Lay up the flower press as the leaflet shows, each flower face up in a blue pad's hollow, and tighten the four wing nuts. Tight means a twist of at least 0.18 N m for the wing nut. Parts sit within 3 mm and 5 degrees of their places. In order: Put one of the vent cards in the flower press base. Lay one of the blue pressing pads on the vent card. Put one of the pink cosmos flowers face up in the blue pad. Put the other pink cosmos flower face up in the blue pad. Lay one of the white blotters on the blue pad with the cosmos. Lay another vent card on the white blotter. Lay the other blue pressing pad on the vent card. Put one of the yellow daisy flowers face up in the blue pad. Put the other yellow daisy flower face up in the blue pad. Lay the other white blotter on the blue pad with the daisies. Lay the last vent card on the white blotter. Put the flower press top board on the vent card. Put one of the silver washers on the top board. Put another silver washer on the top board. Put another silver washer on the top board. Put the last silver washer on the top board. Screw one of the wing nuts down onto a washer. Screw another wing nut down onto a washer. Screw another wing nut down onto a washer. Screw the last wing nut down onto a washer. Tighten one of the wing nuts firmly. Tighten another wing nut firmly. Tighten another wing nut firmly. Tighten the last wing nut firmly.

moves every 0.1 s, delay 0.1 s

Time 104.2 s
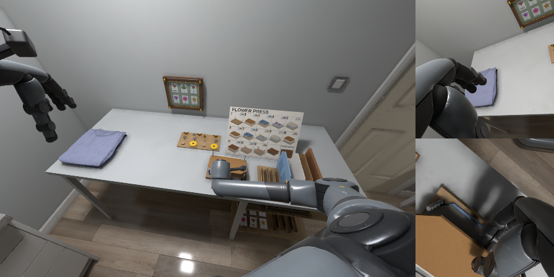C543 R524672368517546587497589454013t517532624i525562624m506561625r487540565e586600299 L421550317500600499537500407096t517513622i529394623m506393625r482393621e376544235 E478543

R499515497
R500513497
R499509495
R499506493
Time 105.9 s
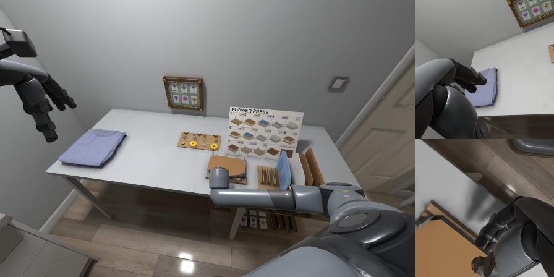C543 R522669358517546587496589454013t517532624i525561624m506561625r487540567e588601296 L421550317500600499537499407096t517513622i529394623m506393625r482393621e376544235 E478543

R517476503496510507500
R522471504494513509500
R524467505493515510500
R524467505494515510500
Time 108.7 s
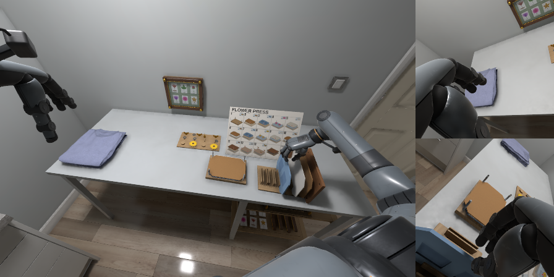C543 R598645369500600500402500518015t516531624i525562624m506562625r487540567e609586281 L421550317500600499537500407096t517513622i529394623m506393625r482393621e375544235 E478543

hold
hold
R500506500
R500513500
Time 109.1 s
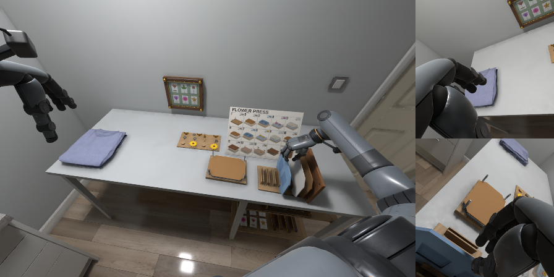C543 R598645369500600500402500519015t516531624i525562624m506562625r487540567e610586282 L421550317500600499537500407096t517513622i529394623m506393625r482393621e376544235 E478543

R500515500
R500513500
R500512499
R500511499
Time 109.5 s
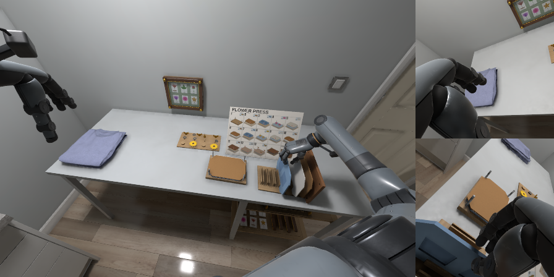C543 R598651369500600500402500519015t516531624i525562624m506562625r487540567e608588282 L421550317500600499537500407096t517513622i529394623m506393625r482393621e375544235 E478543

hold
R500501500
R500500500
Rt500505500i500496500m500495500
hold
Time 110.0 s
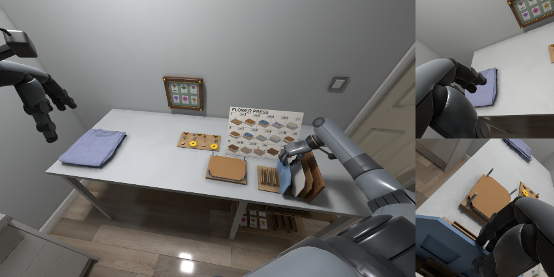C543 R598654368500600500402500519015t516531624i525562624m506562625r487540567e607589283 L421550317500600499537500407096t517513622i529394623m506393625r482393621e375544235 E478543

Rt500505500i500495500m500495500
Rt500505500i500495500m500494500
Rt500505500i500495500m500495500
Rt501500500i500495500m500499500
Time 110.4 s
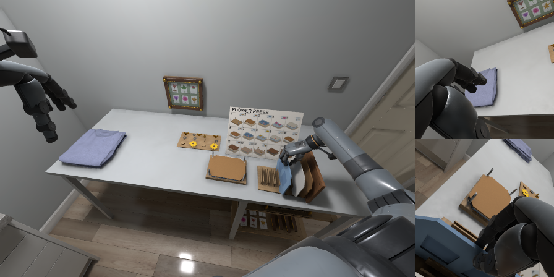C543 R598654368500600500402500519003t516536624i524557625m506556625r487540567e607589283 L421550317500600499537500407096t517513622i529394623m506393625r482393621e375544235 E478543

R500500500t501506498i500498499m500497498
Rt502517494i499493497m500492496r500500498
Rt503528488i499489495m500487493r500500497
Rt504529487i499487494m500486493
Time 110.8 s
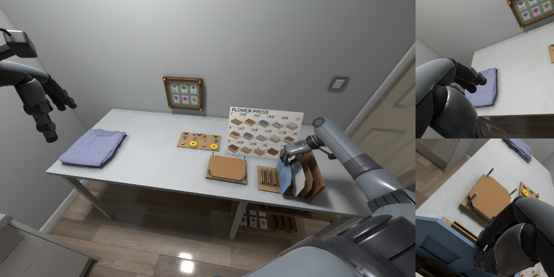C543 R598654368500600500402500519001t516538624i524555625m506555625r487540566e607589283 L421550317500600499537500407096t517513622i529394623m506393625r482393621e375544235 E478543

Ri499486494m500486492r500500497
Rr500500497
hold
Rm500486493r500500497
hold
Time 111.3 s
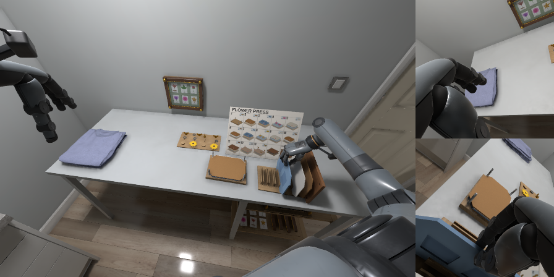C543 R598654368500600500402500518000t516539623i524555624m506554625r487540561e607589283 L421550317500600499537500407096t517513622i529394623m506393625r482393621e376544235 E478543

R500495500
R500486500r500501498
R500476500
R500468500
